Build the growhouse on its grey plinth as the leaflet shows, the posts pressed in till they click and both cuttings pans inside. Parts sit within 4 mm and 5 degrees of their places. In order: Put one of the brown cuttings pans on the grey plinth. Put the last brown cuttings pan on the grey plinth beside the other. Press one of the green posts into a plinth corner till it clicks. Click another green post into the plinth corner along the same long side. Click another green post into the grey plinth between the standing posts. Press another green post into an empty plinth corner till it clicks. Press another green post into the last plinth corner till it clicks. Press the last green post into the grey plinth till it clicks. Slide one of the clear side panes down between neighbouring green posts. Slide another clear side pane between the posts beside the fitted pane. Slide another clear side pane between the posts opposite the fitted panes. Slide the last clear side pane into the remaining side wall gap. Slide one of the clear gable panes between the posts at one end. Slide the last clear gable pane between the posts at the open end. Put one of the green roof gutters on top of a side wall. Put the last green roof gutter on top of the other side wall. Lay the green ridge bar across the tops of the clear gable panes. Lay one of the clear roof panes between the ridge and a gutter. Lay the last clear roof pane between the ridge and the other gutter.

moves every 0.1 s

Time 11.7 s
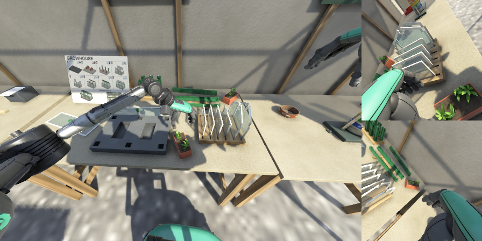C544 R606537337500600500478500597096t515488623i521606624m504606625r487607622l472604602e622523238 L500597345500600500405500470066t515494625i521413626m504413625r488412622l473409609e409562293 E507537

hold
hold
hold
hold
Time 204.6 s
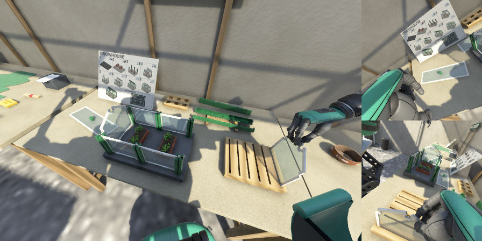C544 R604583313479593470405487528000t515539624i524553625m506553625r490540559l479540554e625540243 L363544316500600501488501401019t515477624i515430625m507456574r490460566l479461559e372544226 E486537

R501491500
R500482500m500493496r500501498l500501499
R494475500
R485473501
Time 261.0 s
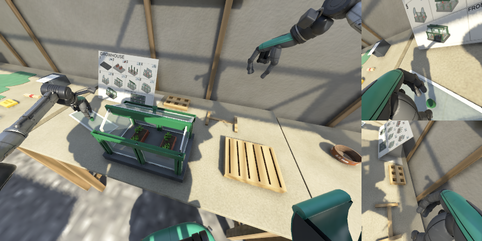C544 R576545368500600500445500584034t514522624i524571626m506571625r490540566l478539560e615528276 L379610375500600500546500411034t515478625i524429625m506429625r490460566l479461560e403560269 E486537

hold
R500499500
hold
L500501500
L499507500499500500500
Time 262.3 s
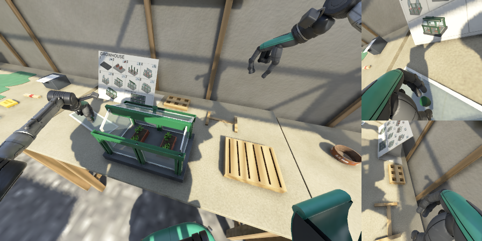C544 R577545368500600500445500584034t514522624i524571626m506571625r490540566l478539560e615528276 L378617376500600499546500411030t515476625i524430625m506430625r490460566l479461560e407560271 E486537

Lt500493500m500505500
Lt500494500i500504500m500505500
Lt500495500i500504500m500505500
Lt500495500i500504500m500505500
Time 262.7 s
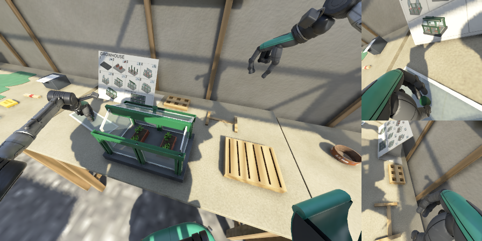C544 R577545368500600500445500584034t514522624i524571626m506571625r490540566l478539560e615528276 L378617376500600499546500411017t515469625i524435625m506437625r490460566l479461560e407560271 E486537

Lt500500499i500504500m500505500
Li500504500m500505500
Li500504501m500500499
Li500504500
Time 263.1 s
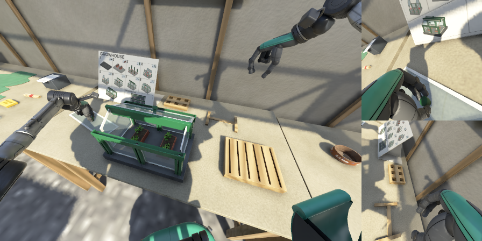C544 R577545368500600500445500584034t514522624i524571626m506571625r490540566l478539560e616528276 L378617376500600499546500411016t515470624i524439626m506440625r490460566l479461560e407560271 E486537

Lt499500500i500506500m500498500
Lt500497500i500502499m500503500l500500499
Lt501492498i499503498m500505499r500500497l500500497
Li499501499m500504499l501500497
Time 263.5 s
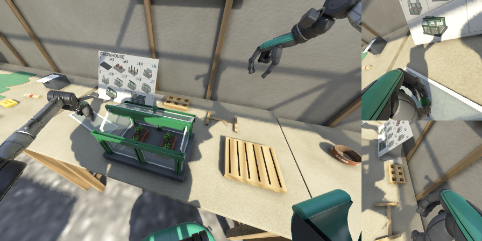C544 R577545368500600500445500584034t514522624i524571626m506571625r490540566l478539560e616528276 L378617376500600499546500411013t515469624i524441625m506441625r490460565l478461558e407560271 E486537

Lt501492498i499503499m500503499r500500497
Lt501491498i499505499m500504499r500500497l501499497
Lt501490497i499506498m500505498
Lr500500497l500500498
Lr500500497l500500498
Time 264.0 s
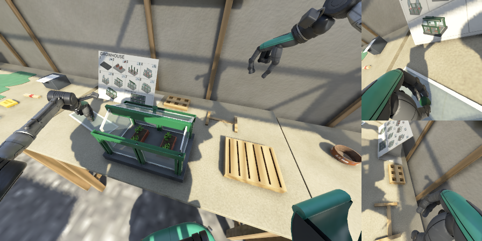C544 R577545368500600500445500584034t514522624i524571626m506571625r490540566l478539560e616528276 L378617376500600499546500411012t515469624i524441625m507441625r490460561l479460555e407560271 E486537

L500498499l500500498
L500490499500502500500t501490498r500499497l500499498
L500481499499504500500
L502468499498509501500
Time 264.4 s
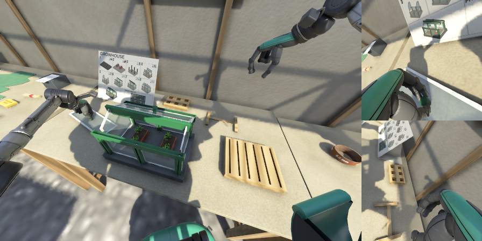C544 R577545368500600500445500584034t514522624i524571626m506571625r490540566l478539560e616528276 L378614375500600499543499410012t515469624i524441625m507441625r490459557l478459552e405560270 E486537

L504460498498514502500t501489497r500499499l500499499
L506457497498517502500t501488496i499506498m499506498
L508460495497517502500t501486496r500499499l500499499
L510463494497518502500i499507498m499507497r499499499
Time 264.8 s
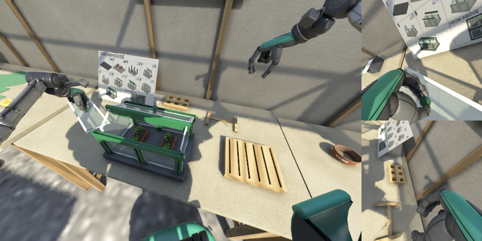C544 R577545368500600500445500584034t514522624i524571626m506571625r490540566l478539560e616528276 L381597374495600496522497402012t515468624i524441625m506441625r490458557l478458551e401556269 E486537

L511466492497518502500e490488497
L513469491498518503500r500499499
L514470491498517503500
L515472490498518503500
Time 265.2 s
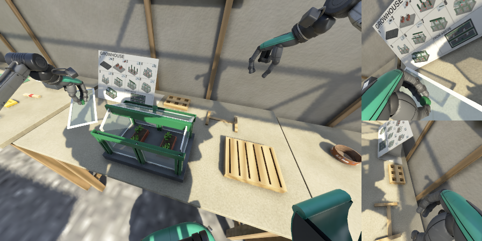C544 R577545368500600500445500584034t514522624i524571626m506571625r490540566l478539560e616528276 L386583370490599495496494400011t515468624i524441626m506442625r490457556l478458551e397552268 E486537

L516474489498518503500
L516476489498518503500
L516477489499517503500
L517479488499517503500
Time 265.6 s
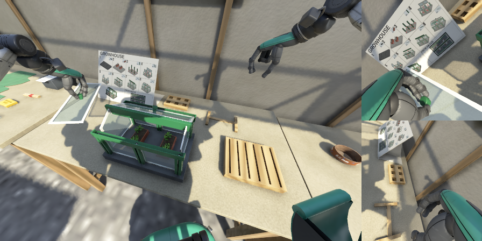C544 R577545368500600500445500584034t514522624i524571626m506571625r490540566l478539560e616528276 L392573366483598496470491405011t515468624i524441626m506442625r490457556l478458551e395549266 E486537

L518480487499518503500
L518480487499518503500
L518481487500518503500
L519482487500518504500
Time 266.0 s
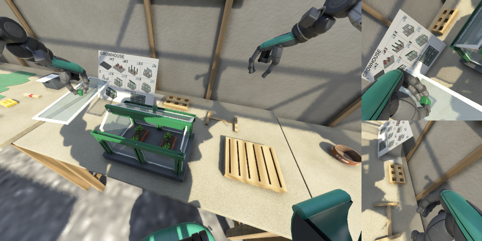C544 R577545368500600500445500584034t514522624i524571626m506571625r490540566l478539560e616528276 L400565361478597501446489416011t515468624i524441626m506442625r490457556l478458551e394548265 E486537

L519484487500517504500
L519484487500517503500
L519484486500518503500
L519485486501518503500
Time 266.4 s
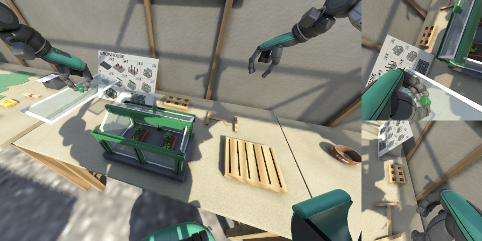C544 R577545368500600500445500584034t514522624i524571626m506571625r490540566l478539560e616528276 L408558355473596509427486433011t515468624i524441626m506442625r490457556l478458551e393547265 E486537

L519486486501518503500
L519486486501518503500
L520486486502518503500
L521488485502517503500e498497498
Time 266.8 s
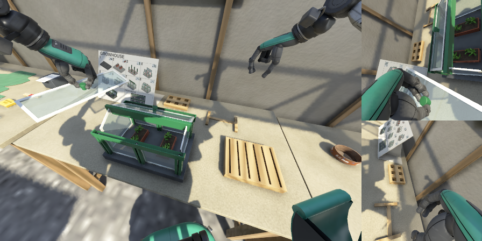C544 R577545368500600500445500584034t514522624i524571626m506571625r490540566l478539560e616528276 L416552350472594519413483454011t515468624i524441626m506442625r490457556l478458551e393547264 E486537

L521489484502517503500
L521490484502518502500
L521492484502518502500
L522493485503518502500
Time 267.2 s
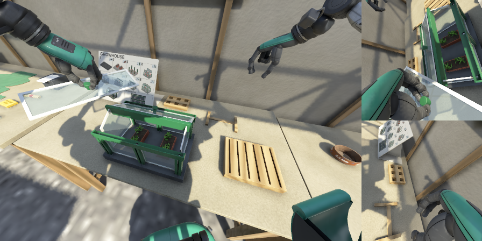C544 R577545368500600500445500584034t514522624i524571626m506571625r490540566l478539560e616528276 L425548343475592529404481478011t515468624i524441626m506442625r490457556l478458551e392547264 E486537

L522495484503517502500
L523497483502517502500
L523498483503518502500
L524499483503518502500
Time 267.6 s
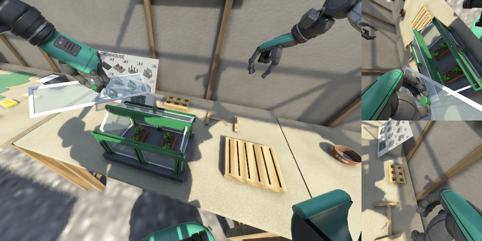C544 R577545368500600500445500584034t514522624i524571626m506571625r490540566l478539560e616528276 L435547337481590540403478502011t515468624i524441626m506442625r490457556l478458551e392549264 E486537

L524501483503518501500
L525503483503518501500e496499496
L526505483503518501500i498508497e494497495
L525506482503517500500
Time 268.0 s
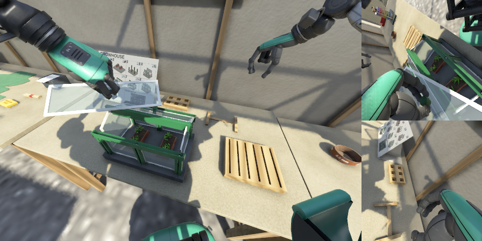C544 R577545368500600500445500584034t514522624i524571626m506571625r490540566l478539560e615528276 L446548330490587548407475527011t515468624i524441626m506442625r490457556l478458551e391549263 E486537

L526509481503517500500
L527512481504518500500
L527515481504518500500
L526519482503518499500
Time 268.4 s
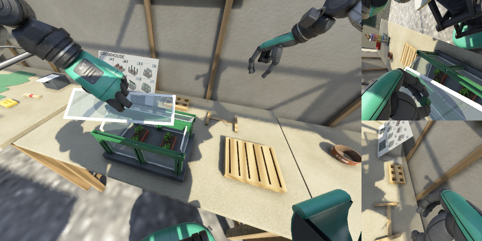C544 R577545368500600500445500584034t514522624i524571626m506571625r490540566l478539560e615528276 L458553322504584554417472548011t515468624i524441625m506442625r490457556l478458551e392554262 E486537

L524523483503517499500
L517523488502513499500
L509519494502509499500
L503511497
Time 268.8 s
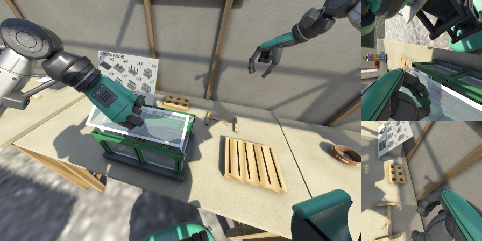C544 R577545368500600500445500584034t514522624i524571626m506571625r490540566l478539560e615528276 L466562317516582555428471563011t515468624i524441625m506442625r490457556l478458551e393560260 E486537

hold
L500500500
hold
hold
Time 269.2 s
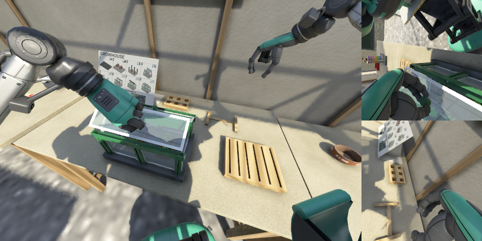C544 R577545368500600500445500584034t514522624i524571626m506571625r490540566l478539560e616528276 L466563317516582556428471563011t515468624i524441625m506442625r490457556l478458551e393561260 E486537

hold
L499501499503501497500
L499504498506502495500
L499507498505502496500
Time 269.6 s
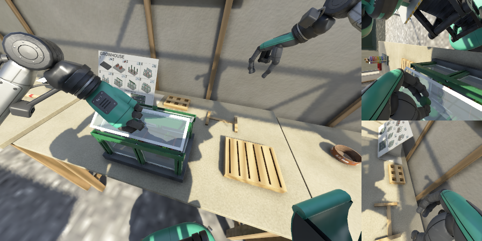C544 R577545368500600500445500584034t514522624i524571626m506571625r490540566l478539560e615528276 L466564316520579559428471563011t515468624i524441625m506442625r490457556l478458551e392562257 E486537

L500509499
L501511499
L501511500
L500511500
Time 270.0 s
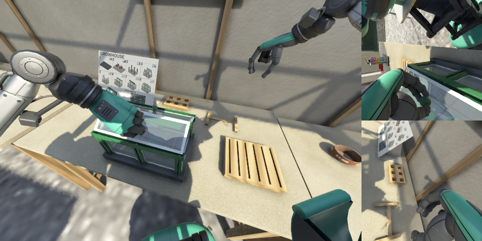C544 R577545368500600500445500584034t514522624i524571626m506571625r490540566l478539560e615528276 L466569316522577560428471563011t515468624i524441625m506442625r490457556l478458551e391565254 E486537

L499510500499500500500
L499508499497500501500
L500506500495500501500
L501503501495500502500
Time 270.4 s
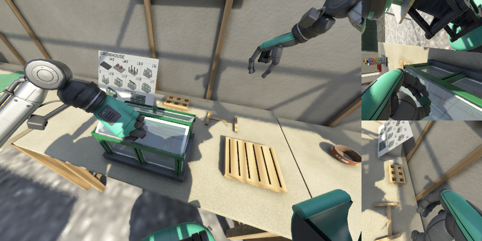C544 R577545368500600500445500584034t514522624i524571626m506571625r490540566l478539560e616528276 L466573316521580557428473564011t515468624i524441625m506442625r490457556l478458551e392566254 E486537

L501502501495500502500
L500501501
hold
hold
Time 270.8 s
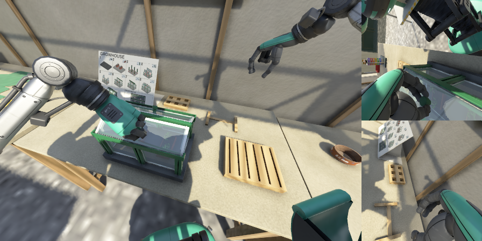C544 R577545368500600500445500584034t514522624i524571626m506571625r490540566l478539560e615528276 L466573317520583553429475566013t515469624i524441625m505441625r490457556l478458551e393565256 E486537

hold
Lt501489497i499506498m500504498
Lt500496499i500502499m500501499
Lt500501500i500499500m500499500
Lt500501500i500499500m500499500
Lt500502500i500498500m500498500
L500501500t500502500i500498500m500497500
Lt500506500i500493500m500493500r500501501l500501501
Lt500508500i500490500m500490500r500501502l500500503
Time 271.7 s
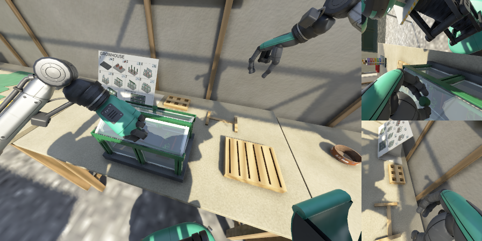C544 R577545368500600500445500584034t514522624i524571626m506571625r490540566l478539560e615528276 L466574317520583553429475566020t515472624i524437625m505437625r490457556l478458551e393566256 E486537

Lt500506500r500501505l500501504
Lm501495500r500501504l501503504
Lr500501507l501502505
Ll500500503
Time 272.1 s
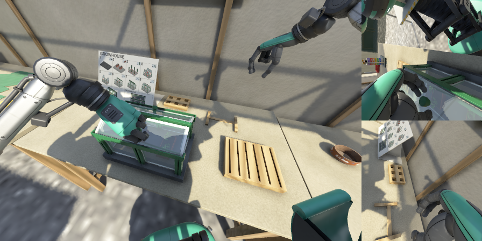C544 R577545368500600500445500584034t514522624i524571626m506571625r490540566l478539560e615528276 L466574317520583553429475566034t515478624i524429625m506429625r490459562l478461556e393566256 E486537

L500498499i499500500r500500504l500500503
L499492496
L497485492500499500500t500499500
L491477488498493500500
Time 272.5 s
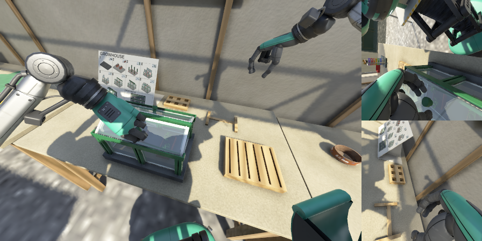C544 R577545368500600500445500584034t514522624i524571626m506571625r490540566l478539560e615528276 L465571315519583553428475565034t515478624i523429625m506429625r490459565l478461559e392565256 E486537

L485473487497488501500
L478475490496484501500
L473481495495483501500
L472486498495483500500
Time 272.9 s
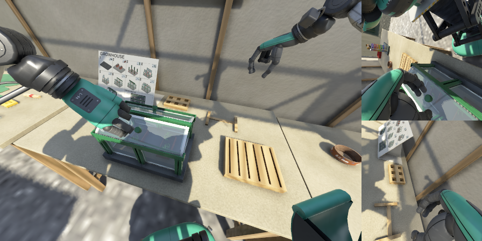C544 R577545368500600500445500584034t514522624i524571626m506571625r490540566l478539560e615528276 L456561311507586551416477550034t515477624i523429625m506429625r490459565l478461559e387560253 E486537

L472489500495482500500
L473491500495482500500
L474492501495483500500
L474493501496483500500
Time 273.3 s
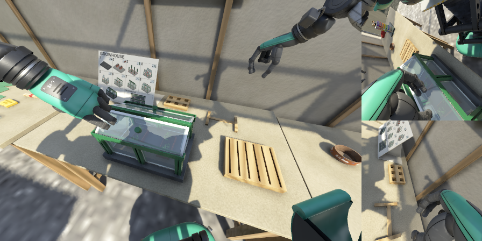C544 R577545368500600500445500584034t514522624i524571626m506571625r490540566l478539560e616528276 L444557311495589545406481528034t515477624i523429625m506429625r490459565l478461559e383556247 E486537

L474494502496482500500
L475494502496482499500
L476494502496483499500
L476495502496483498500
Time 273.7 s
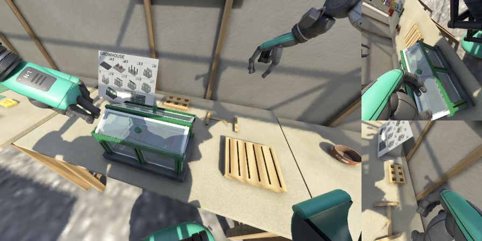C544 R577545368500600500445500584034t514522624i524571626m506571625r490540566l478539560e616528276 L433554312486592536402483504034t515477624i523429625m506429625r490459565l478461559e379553242 E486537

L476495502496482498500e493491488
L476496502496482498500
L476496502496482498500
L477495502496482497500
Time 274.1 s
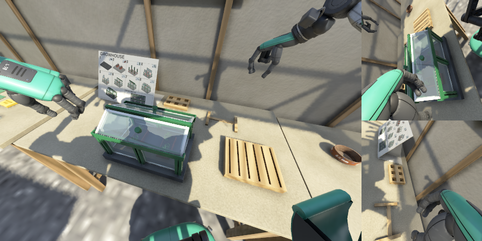C544 R577545368500600500445500584034t514522624i524571626m506571625r490540566l478539560e616528276 L422553312480595526403486479034t515477624i523429625m506429625r490459565l478461559e377550238 E486537

L477495502497483497500
L476496502497483497500
L476496501497483497500
L476496501498482497500
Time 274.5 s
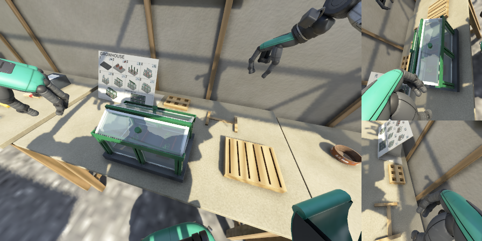C544 R577545368500600500445500584034t514522624i524571626m506571625r490540566l478539560e616528276 L412551313480597516411489456034t515477624i523429625m506429625r490459565l478461559e375548233 E486537

L476496502498482497500
L475496502498483496500
L475496502498483496500
L474496502498482496500
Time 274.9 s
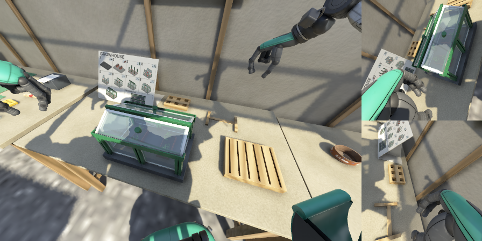C544 R577545368500600500445500584034t514522624i524571626m506571625r490540566l478539560e616528276 L401550313483598507425492434034t515477624i523429625m506429625r490459565l478461559e373546229 E486537

L474496502499482496500
L473496501499482496500
L473496501499483496500
L472496502500483496500
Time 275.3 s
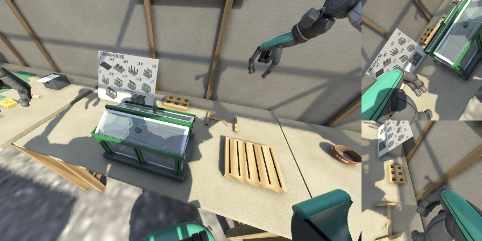C544 R577545368500600500445500584034t514522624i524571626m506571625r490540566l478539560e616528276 L390548314488599501444494417034t515477624i523429625m506429625r490459565l478461559e373545226 E486537

L471496502500483496500
L469496502501482496500
L467495502501482496500
L465495502501483496500
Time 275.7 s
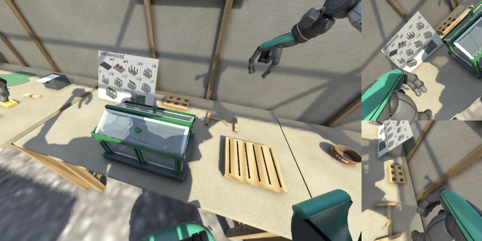C544 R577545368500600500445500584034t514522624i524571626m506571625r490540566l478539560e616528276 L377547315495600499468498405034t515477624i523429625m506429625r490459565l478461559e372543223 E486537

L465495502501484496500
L470496502501487498500
L478497501501490499500
L488498500500495499500
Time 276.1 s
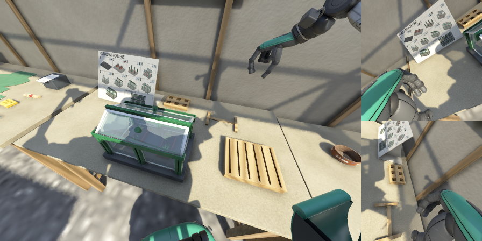C544 R577545368500600500445500584034t514522624i524571626m506571625r490540566l478539560e616528276 L364545316499600500487500401034t515477624i523429625m506429625r490459565l478461559e372542224 E486537

hold
hold
hold
hold
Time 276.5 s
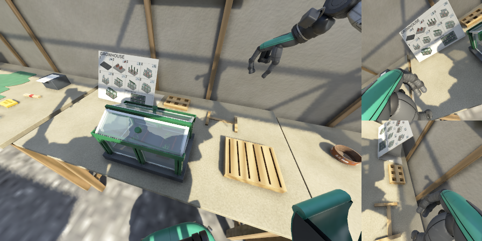C544 R577545368500600500445500584034t514522624i524571626m506571625r490540566l478539560e616528276 L363545316500600500488500401034t515477624i523429625m506429625r490459565l478461559e372542224 E486537

hold
hold
hold
hold
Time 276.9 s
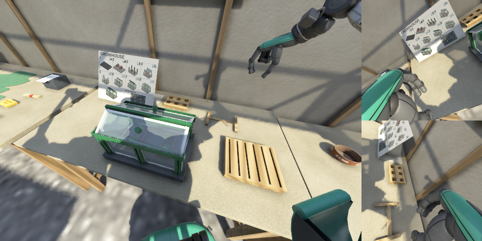C544 R577545368500600500445500584034t514522624i524571626m506571625r490540566l478539560e616528276 L363545316500600500488500401034t515477624i523429625m506429625r490459565l478461559e372542224 E486537

hold
hold
hold
hold
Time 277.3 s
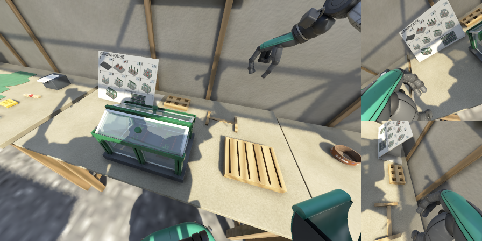C544 R577545368500600500445500584034t514522624i524571626m506571625r490540566l478539560e616528276 L363545316500600500488500401034t515477624i523429625m506429625r490459565l478461559e372542224 E486537

done
